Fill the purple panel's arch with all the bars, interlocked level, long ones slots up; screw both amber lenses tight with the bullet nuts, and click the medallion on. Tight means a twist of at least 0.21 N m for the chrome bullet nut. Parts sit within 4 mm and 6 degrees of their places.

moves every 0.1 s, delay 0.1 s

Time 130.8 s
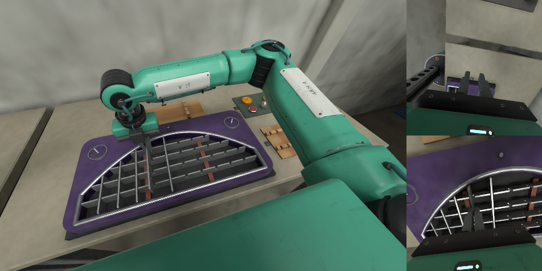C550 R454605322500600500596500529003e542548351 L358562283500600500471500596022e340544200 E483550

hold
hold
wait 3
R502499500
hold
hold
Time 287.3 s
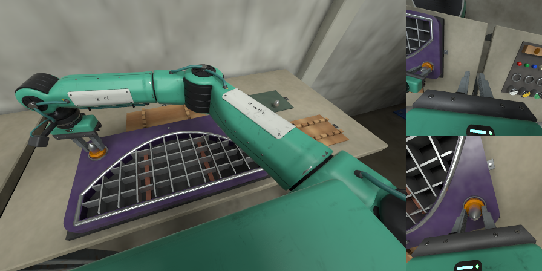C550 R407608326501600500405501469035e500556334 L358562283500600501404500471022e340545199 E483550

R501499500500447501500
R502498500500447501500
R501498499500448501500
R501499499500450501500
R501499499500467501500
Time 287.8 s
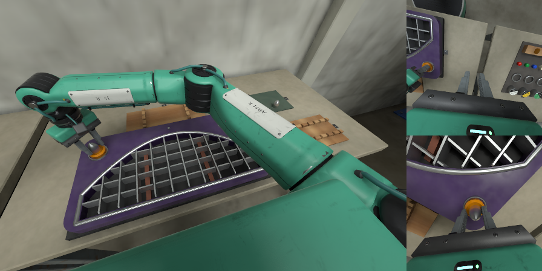C550 R407608327500600500464500407035e500555334 L358562283500600501404500471022e340545199 E483550

hold
R502499499501498500500
R502499499501500500485
hold
R501500502
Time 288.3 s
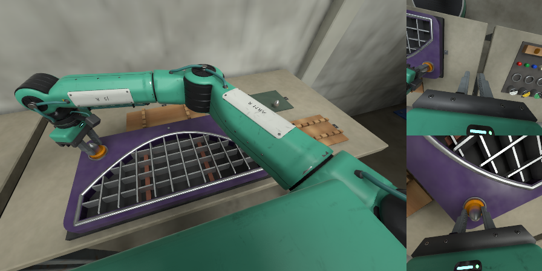C550 R407608326500600500493500400027e500555334 L358562283500600501404500471022e340545199 E483550

hold
R501500501500503500500
R501500501500521500490
R501500501500543499500
R501500501500554499500e499505499
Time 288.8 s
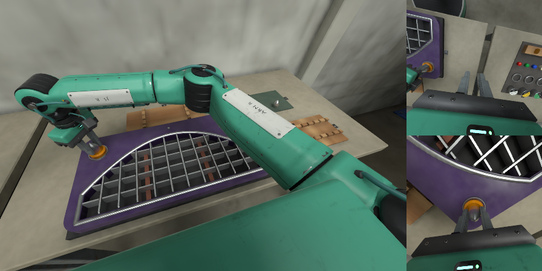C550 R407608326501600500463500407027e500555334 L358562283500600501404500471022e340545200 E483550

R501500502500557499500
R501500502500557499500
R501500502500558499500
R502500502501558499500
R502500502501557498500
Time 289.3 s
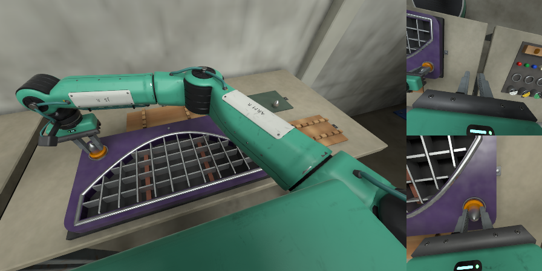C550 R407609326500600499401500486027e500557335 L358563283500600501404500471022e340545200 E483550

R502500502501557498500
R502500502501557498500
R502499502500557498500
R502499502500558499500
R502499502500558499500e497505499
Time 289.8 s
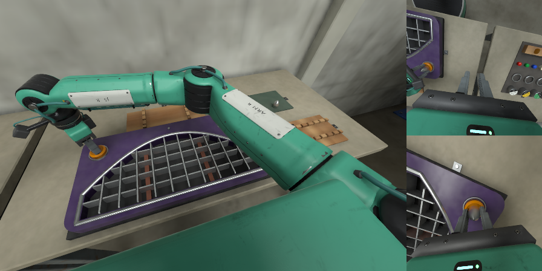C550 R407609326500600500438500579027e500556335 L358563283500600501404500471022e340545200 E483550

R503499502500557498500
R503499502500557498500
R503499502500557498500
R503499501500557498500
R503499501500558498500
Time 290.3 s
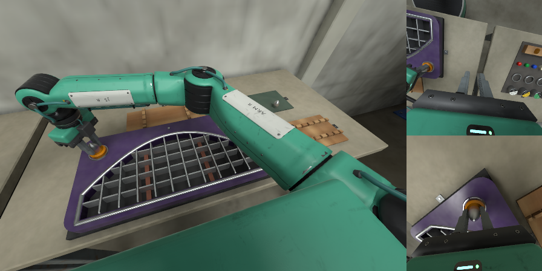C550 R407608326500600500537500593027e500557335 L358562283500600501404500471022e340544200 E483550

R502499501500558498500
R502499501500557499500
R502499501501557499500
R502499501501557498500
R502499501500557498500
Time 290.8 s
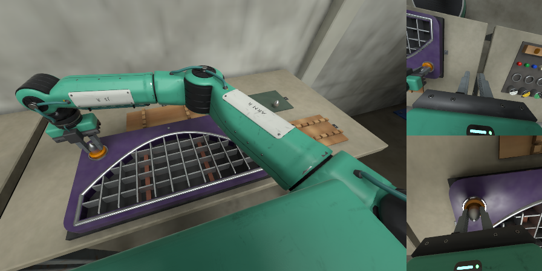C550 R407608326500600500599500514027e500556334 L358562283500600501404500471022e340545200 E483550

R502499501500557498500e497503498
R502499501500557498500
R502499501500557498500
R502499501500557498500
R502499501500555498500
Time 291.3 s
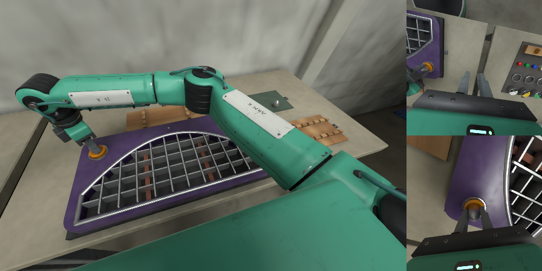C550 R407608326500600500562500422027e500556335 L358562283500600501404500471022e340545200 E483550

R502499501500537499500
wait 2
R501499501500501500500
hold
R501499500500500500500
hold
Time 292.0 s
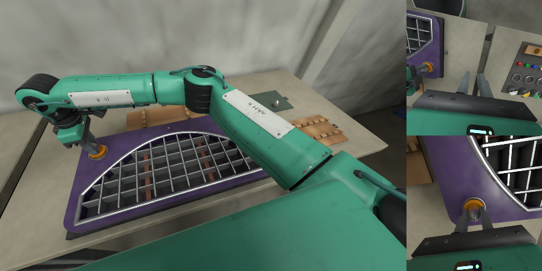C550 R407608326500600500534500406027e500556334 L358562283500600501404500471022e340544200 E483550

hold
hold
R501499499
hold
hold
hold
hold
R501499499500500500510
R501499499500500500508
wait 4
R502499500500490500500
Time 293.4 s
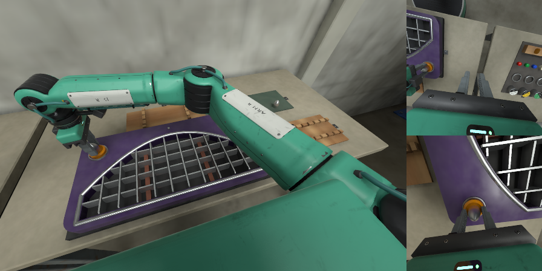C550 R407608326500600500534500406035e500556334 L358562283500600501404500471022e340545199 E483550

R502499501500470501500
R501499501500455501500
R501499500500450501500
R501499499500449501500
R502499500500449501500
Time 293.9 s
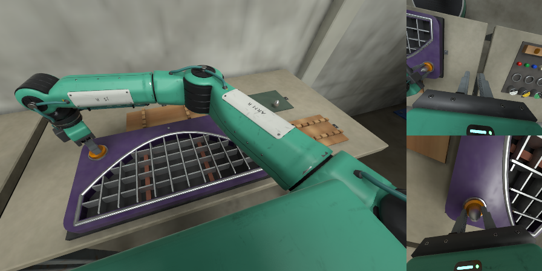C550 R407608326501600500580499440035e500556334 L358562283500600501404500471022e340545199 E483550

R502499500500450502500
R501499500500450502500
R501499499500450501500
R501499499500449501500
R501499499500449501500
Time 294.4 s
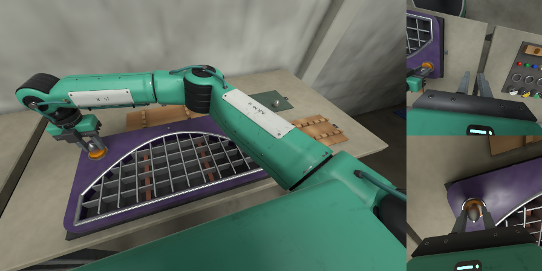C550 R407608326501600500596499529035e500556334 L358562283500600501404500471022e340545199 E483550

R501499499500450502500
R502498499500450502500
R502498500500450501500
R501499500500449501500
R501499499500449501500
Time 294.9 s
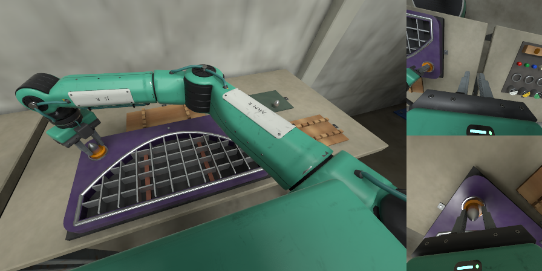C550 R407608326501600500524500597035e500556334 L358562283500600501404500471022e340545199 E483550

R501499499500461501500
R501499499500481501500
hold
hold
R502499499500500500479
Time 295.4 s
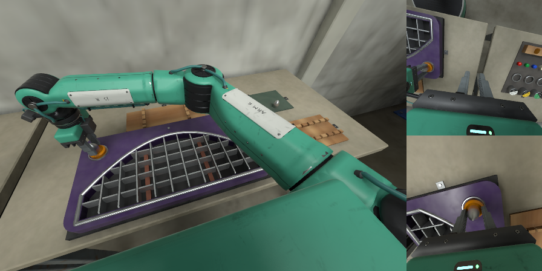C550 R407608326500600500478500598035e500556334 L358562283500600501404500471022e340545199 E483550

hold
hold
R501500501
R501500501500512500500
R501500501500532500500
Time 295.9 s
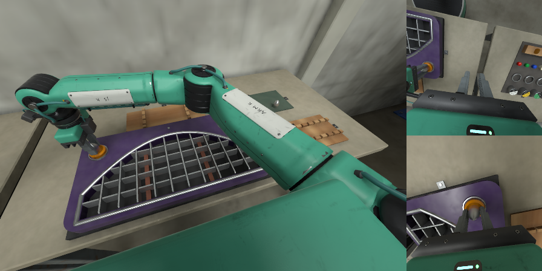C550 R407608326501600500480500598027e500556335 L358562283500600501404500471022e340545200 E483550

R501500501500546499500
R501500501500551499500
R501500501500552499500e498505499
R501500502500552499500
R501499502500551499500
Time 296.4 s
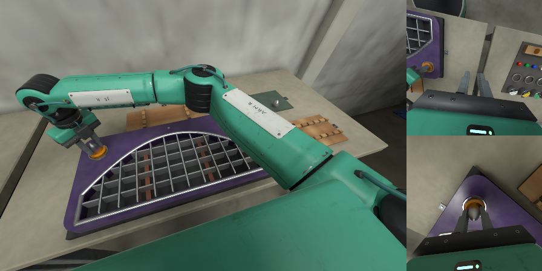C550 R407609326500600499560500580027e500557335 L358563283500600501404500471022e340545200 E483550

R501499502501551499500
R501499502501552498500
R502499502501552498500
R502499502501552499500
R502499500501552499500
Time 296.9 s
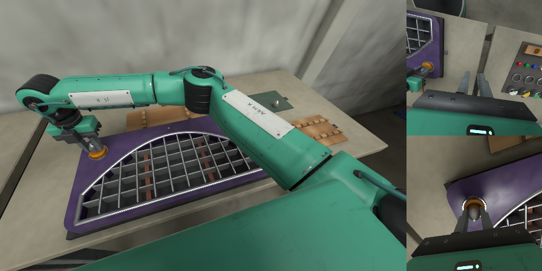C550 R407609326501600500600499498027e500556335 L358563283500600501404500471022e340545200 E483550

R502499500500552499500
R501499499500551499500
R501499499500485500500
hold
hold
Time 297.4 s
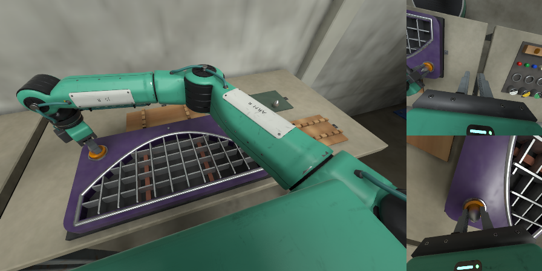C550 R407609326500600501591500458028e500556335 L358563283500600501404500471022e340545199 E483550

hold
hold
R501499499500503500500
R501499499500506500500
hold
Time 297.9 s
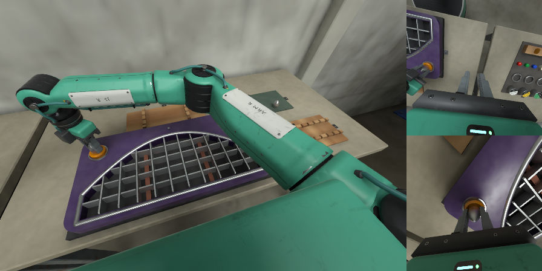C550 R407609326500600500592500461027e500556334 L358563283500600501404500471022e340545199 E483550

hold
R501499499500501500515
hold
hold
hold
hold
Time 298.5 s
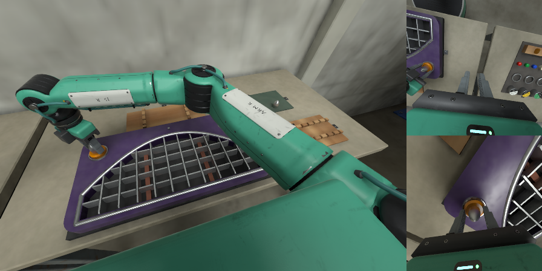C550 R407609326500600500591500460042e500556334 L358563283500600501404500471022e340545199 E483550

hold
R502491500
R502483500
R502473499
R503470499500499500500
R511477503500494500500
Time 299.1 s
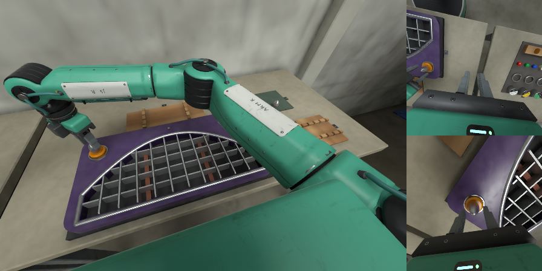C550 R407601326500600500591500460042e500552334 L358563283500600501404500471022e340545199 E483550

R521488508500488500500
R537496515500480501500
R550498520501472501500
R559499523501467500500
R562499524500465500500
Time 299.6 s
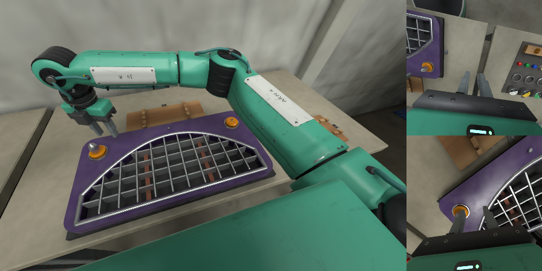C550 R428596334500600501600500500042e520550345 L358563283500600501404500471022e340545199 E483550

R563499525500464500500
R563499525500463500500
R563500524500464500500
R564500525500464500503
R564500525500463500500
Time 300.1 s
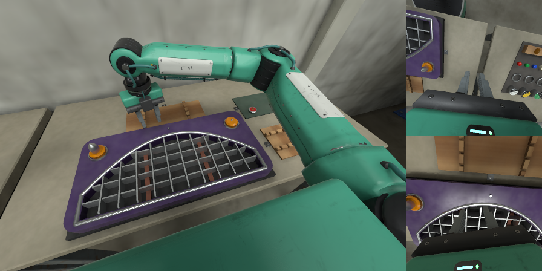C550 R461596347499600501578500562042e554552352 L358563283500600501404500471022e340545199 E483550

R563499525500463500500
R563499524500464500500
R563500524501464500500
R563500525501464499500
R563499525501464499500
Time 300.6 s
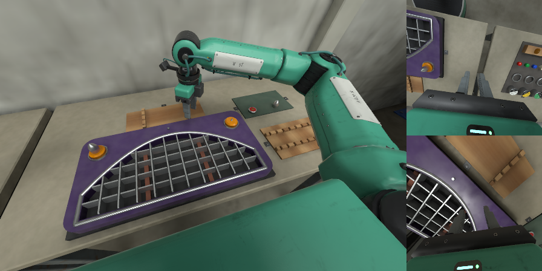C550 R495596361499600501521499598045e586555348 L357563283500600501404500471022e340545199 E483550

R562499525500464500500
R562500524500463500500
R562500524500463500500e545501477
R562499524501464500500e541499476
R562498525501464500500e537500476
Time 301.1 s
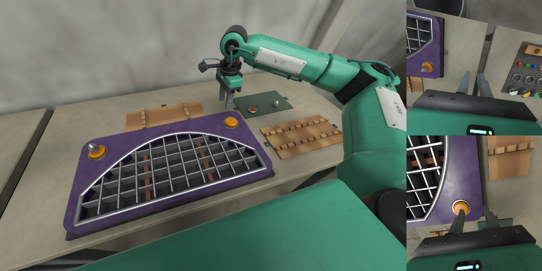C550 R528596374499600500455499589045e612557336 L357563283500600501404500471022e340545199 E483550

R562499525501463499500e532501477
R562499525501463499500e529500477
R562500524501464500500
R562500524500464500500
R562499524500464500500
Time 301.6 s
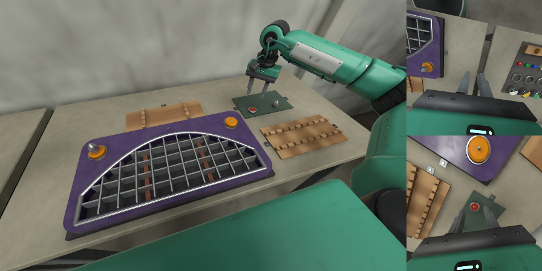C550 R558596385499600500412499548045e626557325 L357563283500600501404500471022e339545199 E483550

R560499524501464500500
R556501522501466499500
R547506519501472499500
R536512514501478500500
R522517509501486500500
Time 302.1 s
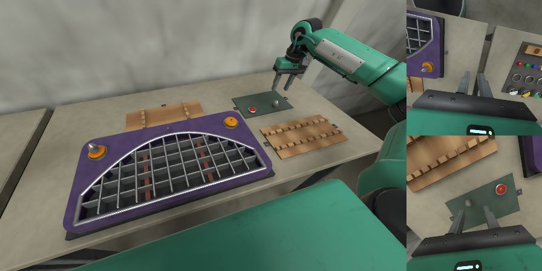C550 R589599397499600500401499487045e634558317 L357562283500600501404500471022e339545199 E483550

R511521504501493499500
R504520501e501502499
R501516500
R500509500
R499504499
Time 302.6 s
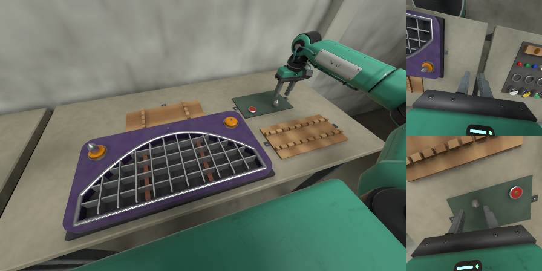C550 R593608399500600500402500481045e635560316 L357562283500600501404500471022e339545199 E483550

R499501499
hold
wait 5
R499499499
hold
hold
